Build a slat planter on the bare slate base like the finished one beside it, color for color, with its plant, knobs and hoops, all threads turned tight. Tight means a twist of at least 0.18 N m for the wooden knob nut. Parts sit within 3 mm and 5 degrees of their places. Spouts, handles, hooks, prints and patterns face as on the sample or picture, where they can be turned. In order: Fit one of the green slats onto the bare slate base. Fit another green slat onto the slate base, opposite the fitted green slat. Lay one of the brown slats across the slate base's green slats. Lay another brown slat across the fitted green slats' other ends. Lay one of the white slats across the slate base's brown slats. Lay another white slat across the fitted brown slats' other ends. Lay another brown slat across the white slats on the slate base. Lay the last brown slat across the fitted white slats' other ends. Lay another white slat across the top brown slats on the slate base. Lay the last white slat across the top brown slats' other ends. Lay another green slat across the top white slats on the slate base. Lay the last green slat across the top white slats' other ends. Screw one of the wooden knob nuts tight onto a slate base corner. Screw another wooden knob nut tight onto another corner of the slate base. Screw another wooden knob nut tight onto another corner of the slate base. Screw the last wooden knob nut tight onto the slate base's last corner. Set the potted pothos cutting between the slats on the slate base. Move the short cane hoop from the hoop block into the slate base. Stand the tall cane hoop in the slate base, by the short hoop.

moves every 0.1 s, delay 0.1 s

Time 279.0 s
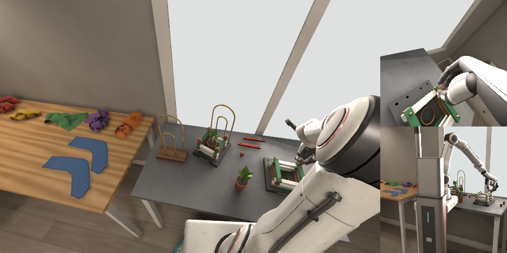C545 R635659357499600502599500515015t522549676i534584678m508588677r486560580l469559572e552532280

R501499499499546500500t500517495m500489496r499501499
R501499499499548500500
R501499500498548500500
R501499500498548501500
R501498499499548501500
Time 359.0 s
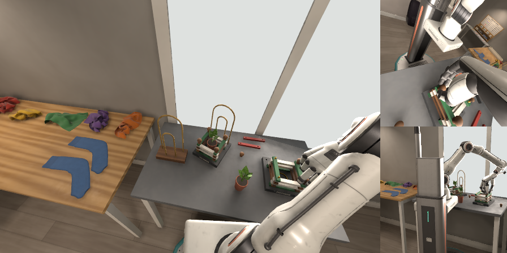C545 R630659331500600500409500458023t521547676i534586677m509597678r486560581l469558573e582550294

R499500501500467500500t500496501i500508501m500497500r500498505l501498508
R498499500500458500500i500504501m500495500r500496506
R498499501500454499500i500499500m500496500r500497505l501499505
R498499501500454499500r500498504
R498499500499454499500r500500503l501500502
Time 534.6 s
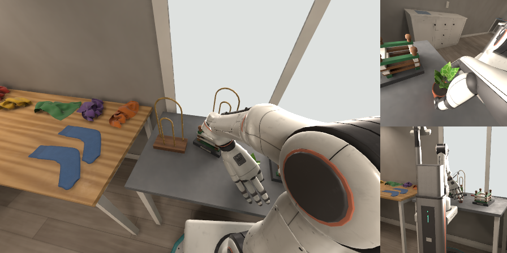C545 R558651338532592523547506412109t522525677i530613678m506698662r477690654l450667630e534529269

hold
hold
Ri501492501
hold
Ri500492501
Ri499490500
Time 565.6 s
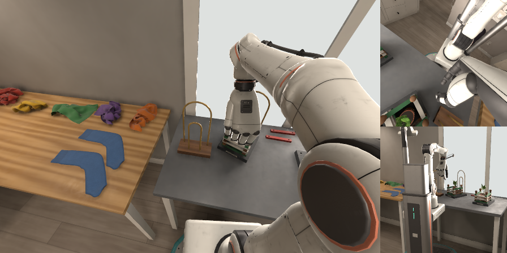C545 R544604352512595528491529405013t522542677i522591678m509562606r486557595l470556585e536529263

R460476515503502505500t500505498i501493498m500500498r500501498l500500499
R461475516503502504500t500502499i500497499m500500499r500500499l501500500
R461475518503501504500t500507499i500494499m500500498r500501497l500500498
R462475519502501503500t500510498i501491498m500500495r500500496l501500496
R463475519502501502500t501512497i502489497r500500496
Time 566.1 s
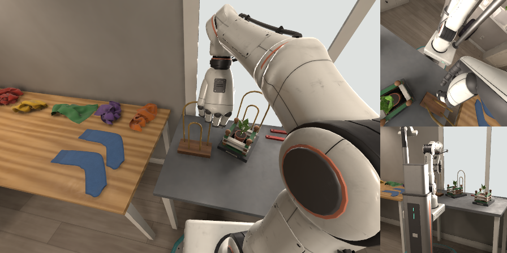C545 R521591361507595531485532406005t522546675i523585677m509562604r486557593l470556584e534529271

R464478519t499495502i499507502m500500503r500500502l500500502
R468482518m500500503r500500503l500500503
R478491514m500500503r500500503
R487498508m500500502r500500501l500500501
R495500503r500500501
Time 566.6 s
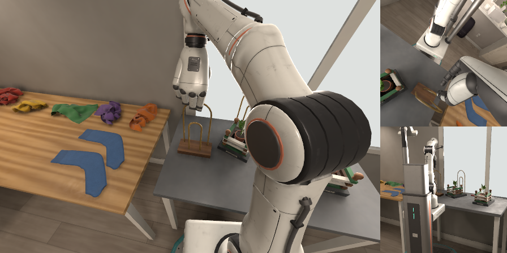C545 R503581370506594532484533407007t521546677i522587678m509562604r486557593l470556584e529532285

Rm500500501
hold
hold
hold
hold
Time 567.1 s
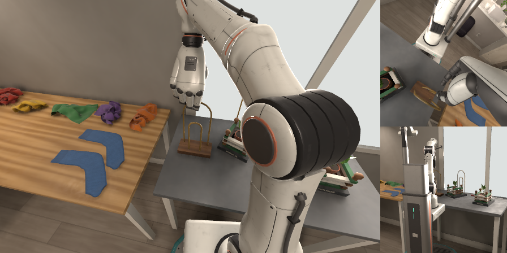C545 R502581371506594533484533407009t521545677i522588678m509562606r486557594l469556584e528533286

R502499500
hold
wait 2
R500503494500501500500
R499509490500503500500
R500520489500503501500
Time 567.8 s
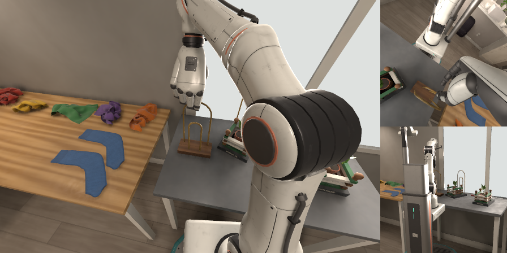C545 R502582370506594533483533407009t521545677i522588678m509562606r486557594l469556584e528533285

R502532491500502501500
R503538500500499500500
R502536509500497500500
R501527509500497501500
R501517505500498501500
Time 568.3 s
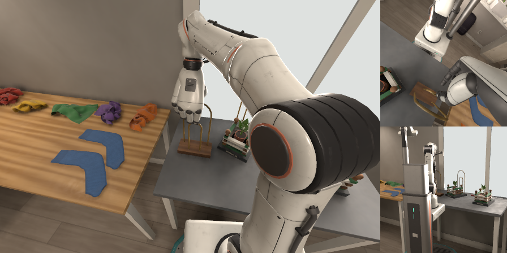C545 R502599370507594533482533407009t521545677i522588678m509562606r486557594l469556584e529532282

R501506501
hold
R501499499
hold
R501499499
hold
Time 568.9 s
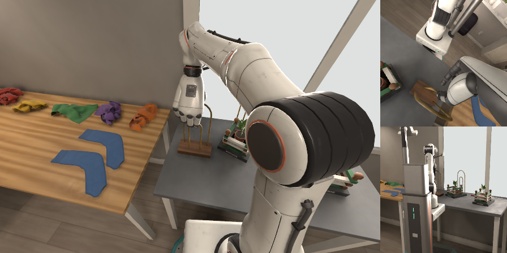C545 R502603371506594533483533407009t521545677i522588678m509562606r486557594l469556584e529532283

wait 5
R500503502
R498507505
R498511507500501500500
R499513507
R500512505500500500500
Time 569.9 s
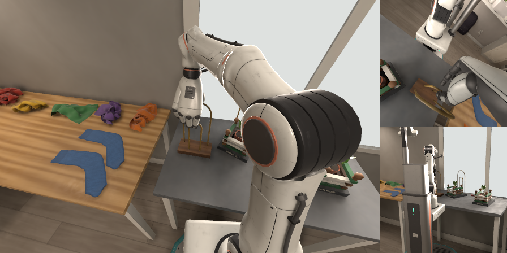C545 R501607374506594532482533407009t521545677i522588678m509562606r486557594l469556584e528533285

R501509503
R502504501
hold
R501499499
hold
hold
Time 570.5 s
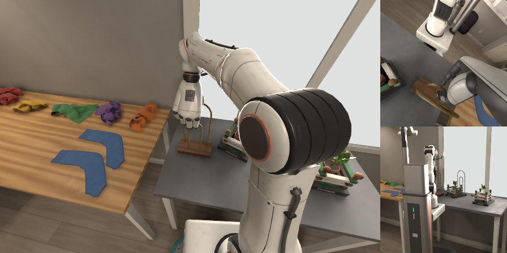C545 R501611375506594532483533407009t521545677i522588678m509562606r486557594l469556584e527533288

Rt500506500i500494500
hold
Rt500506500i500494500
Rt500505500i501494500
Rt500505500i501494500
Rt500505500i501493500
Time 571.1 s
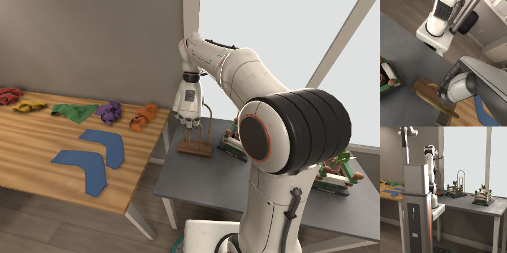C545 R501611375506594532483533407000t521552677i523580679m509562605r486557594l469556584e528533287

Rt500504498i500495498l501500500
Rt501511496i502489496m500500496r500501497l501500497
Rt502518493i503484493m500499495r500500496l501501496
Rt502518494i503483493r500500496
Rt501518494i503482493m500500495r500500496l501501496
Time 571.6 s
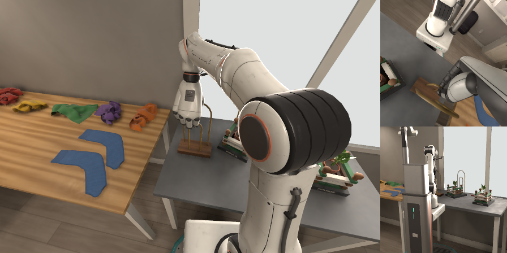C545 R501611375506594532483533407000t522554676i523578679m509561601r486557591l470556581e528533287

Rm500500495r500500496
Rr500500496l501501497
Rm500500496r500501496l500501497
Rm500500496r500501496l500501497
R501497499
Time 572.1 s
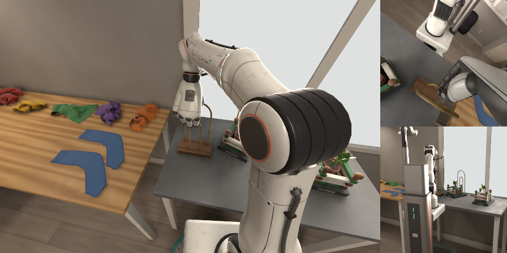C545 R501611375506594532483533407000t522554676i523578678m509562595r486558585l470558576e528533287

R501494499m500500496r499501496l500501497
R501491499
R501490500m500501497r499502498
R501489499
R501489499m500502498r500502499l500500499
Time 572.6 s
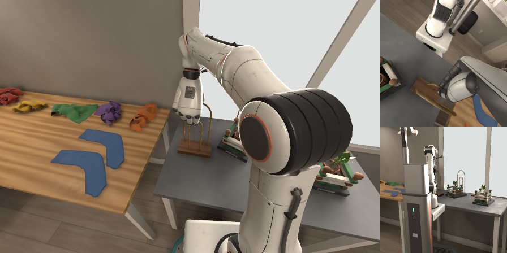C545 R501607375506594532483533407000t522554676i523578678m509562590r486559580l469559573e528533287

R501489499
R501490499
R500493499
hold
Rt504517494
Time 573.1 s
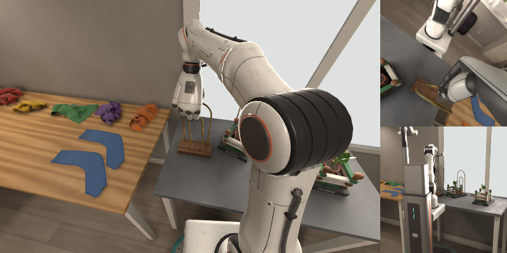C545 R501603375506594532483533407000t520555676i523578678m509564589r486560580l469559572e528533287

R501499499
hold
hold
hold
R501494498500498500500
R501488497500494500500
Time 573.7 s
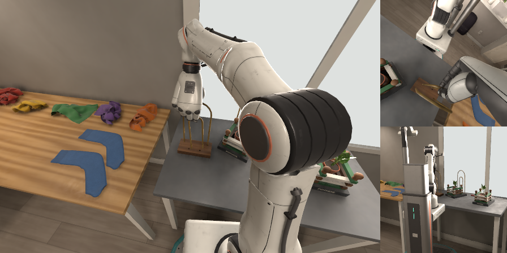C545 R501602375506594532483533407000t520555676i523578678m509564589r486560580l469559572e528533287

R501482493500488501500
R503479488500482501500
R507479483500477500500t505517494
R512480480500475500500
R519481481499475500500
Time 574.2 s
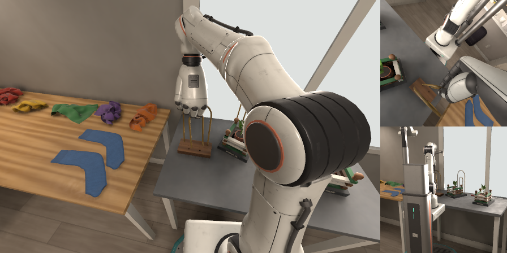C545 R502593370496594533508533406000t520555676i523578678m509564589r486560580l469559572e529532282

R525482482499475500500
R532482485499474500500
R538482487499474499500
R544482489499474499500
R548483492499475499500
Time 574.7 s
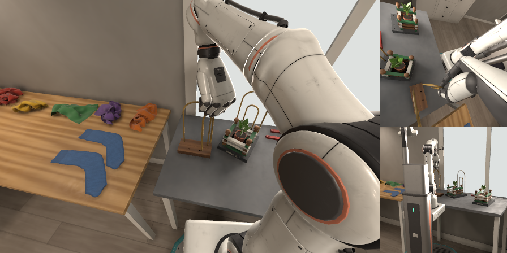C545 R515583362479594527552534422000t521555676i523578678m509564589r486561580l469559572e533529269

R551483494499477499500
R552484496499478499500
R550485498499479499500
R551486500499480498500
R552486501500481498500
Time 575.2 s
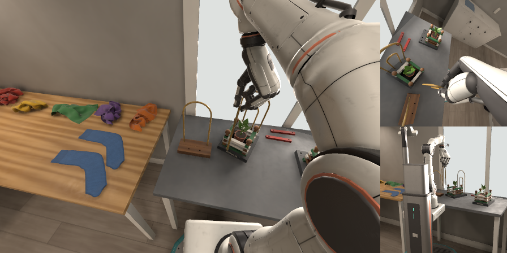C545 R541574358469594514581534452000t521555676i523578678m509564589r486561580l469559572e536529261

R551487502500482499500
R552488502500482499500
R552488503501482498500
R551489504501483498500
R552490505500483499500
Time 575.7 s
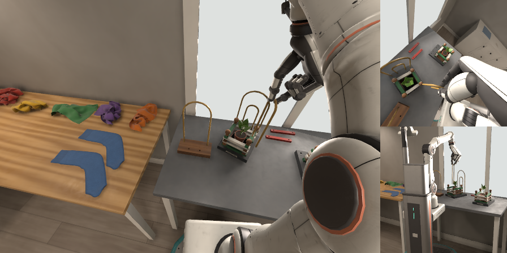C545 R569567359466594501593534483000t521555676i523578678m509564589r486561580l469559572e536529263

R552492505500484499500
R552492505501484499500t505517495
R552493506501484499500
R552494506501484498500
R551496507501484498500
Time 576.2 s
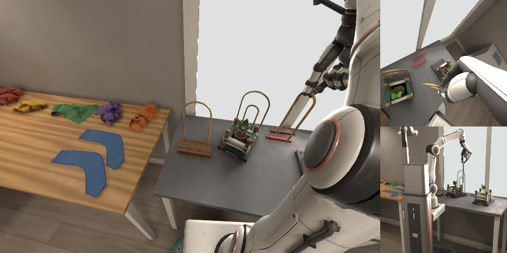C545 R595562361467594491593534511000t521555676i523578678m509564589r486561580l469559572e543530274

R552497507501483499500
R552501507501483499500
R551503507501483499500
R551506507501483499500
R551510507501482499500
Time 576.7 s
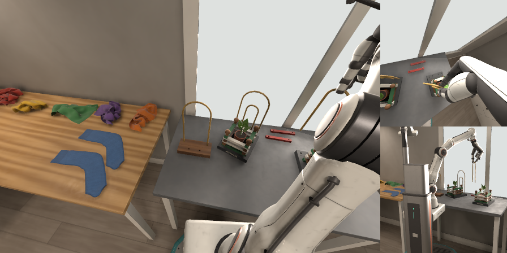C545 R625562365473594479584534543000t521555677i523578678m509564589r486561580l469559572e558536288

R548517506501482499500
R545523506501481499500
R539531505501482499500
R533538504501483499500
R523544502501484499500
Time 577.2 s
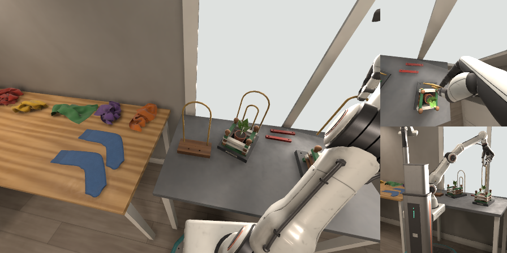C545 R649571368482594471566533567000t521555677i523578678m509564589r486561580l469559572e577549298

R515547501501486499500
R508545500501490499500
R504542500501493499500
R501531499502496499500
R500518499502498499500
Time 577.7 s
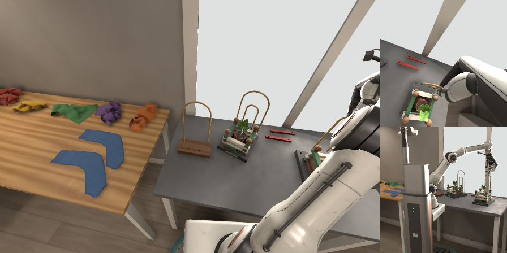C545 R659597369490594467546534582000t521555677i523578678m509564589r486561580l469559572e577548295

R499507499
hold
hold
hold
hold
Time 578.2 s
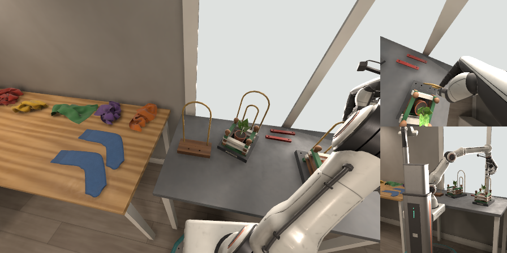C545 R659602369491594468545532583000t521555677i523578678m509564589r486561580l469559572e576546294

Rt506517494
hold
R499499499
hold
hold
R499499499
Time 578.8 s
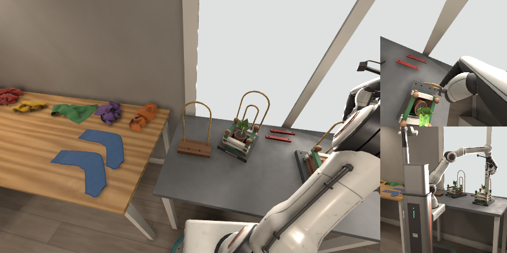C545 R659602369491594468545532583000t523555676i523578678m509564589r486561580l469559572e576546294

hold
R497499499
hold
hold
hold
R499499499500499500500
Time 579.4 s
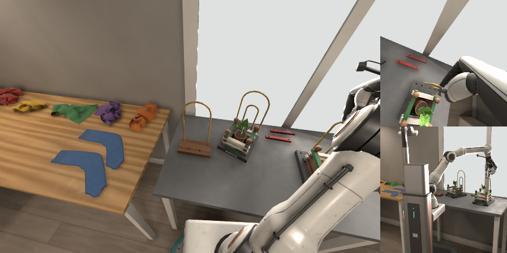C545 R659602369491594468545532583000t523555676i523578678m509564589r486561580l469559572e576546293

R498499498499498501500
R498500498499497501500t503517494
R498501498500496501500
R497501498500496502500
R497500497499495502500
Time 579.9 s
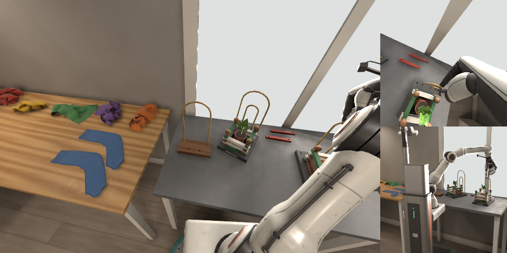C545 R659603368491594467542534584000t522555676i523578678m509564589r486561580l469559572e576546294

R498500498499495502500
R498501498499496502500
R498502498500497502500
R498502498500498501500
hold
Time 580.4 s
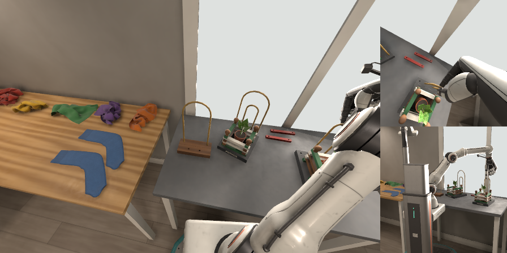C545 R658604367491593465533536587000t522555676i523578678m509564589r486561580l469559572e578548295

hold
hold
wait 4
R500499499
R501499499500501500500
R501499499
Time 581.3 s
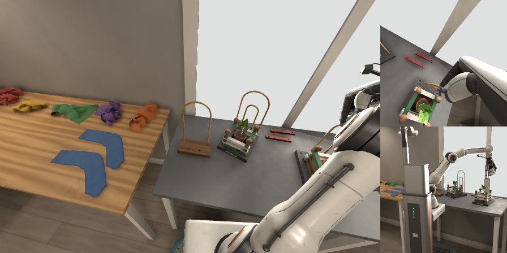C545 R658604367491593465532536588000t522555676i523578678m509564589r486561580l469559572e578548295

R501498499500501500500
hold
hold
hold
hold
hold
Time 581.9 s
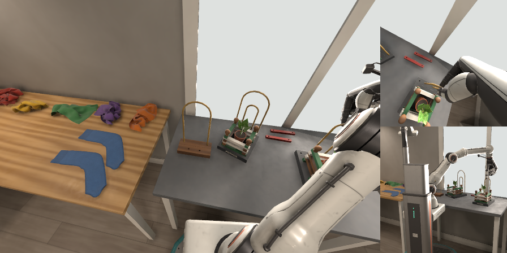C545 R659604367490593465533537587000t522555676i523578678m509564589r486561580l469559572e579549295

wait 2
R500501499
R500502499
R500502499
R499501499
R499501499
R499501499
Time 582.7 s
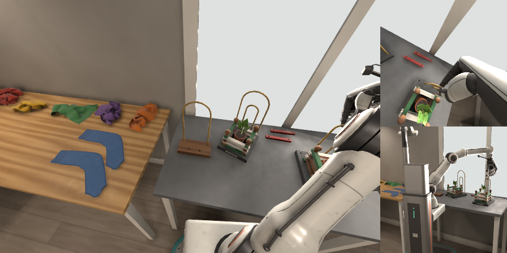C545 R659605367490593465533537587000t522555676i523578678m509564589r486561580l469559572e579549295

R499501499
R499501499
hold
R499501499
hold
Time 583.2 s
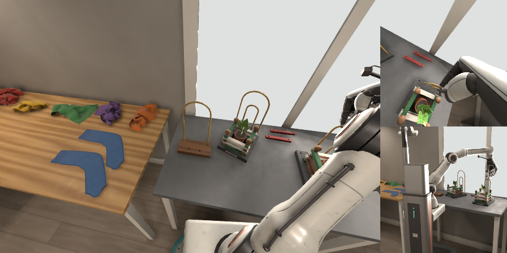C545 R659606367490593465533537587000t522555676i523578678m509564589r486561580l469559572e579549295

hold
hold
R499501499
R498503499
R497505499
R497505499
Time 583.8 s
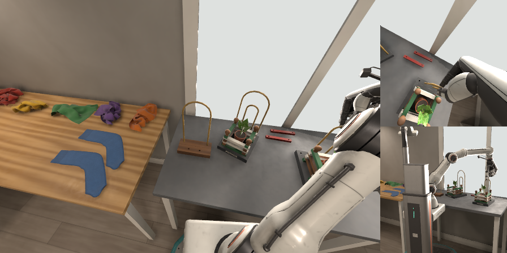C545 R659608367490593465533536587000t522554676i523577678m509564589r486561580l469559572e579549295

hold
Rt500513496
R498496499t499513496
Rt498496501i500502501m499498517r500497514l501496513
Rt499503499i501496499m500498514r500497512l501497511
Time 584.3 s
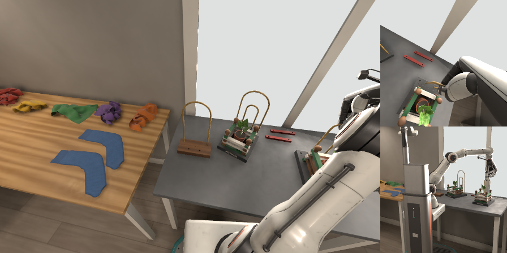C545 R658609367490593465533537587000t523559675i524574677m509564589r486561580l469559572e578548294

Rt500511496i502488496m500499507r500499505l501499505
R500499499t501516495i503484494m500500495r500500496l501501496
Ri502485494m500500495r500500496l501501496
R501498499m500500496r500501496l501501497
Rt500512496i501488495m500500496r500501496l501501497
